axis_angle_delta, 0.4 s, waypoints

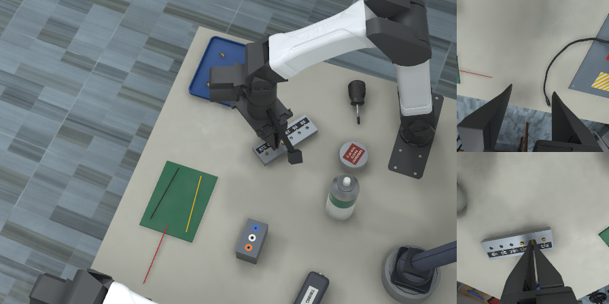R 319 -167 26, -1 1 -100, 58 81 0, 5. L 398 297 129, 1 1 -100, -6 100 1, 75. Camera 140 458 1394, 17 -38 -91, -94 -34 -3

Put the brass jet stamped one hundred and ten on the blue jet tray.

right position: 0.2 -0.1 1.1; gripper: 0.0
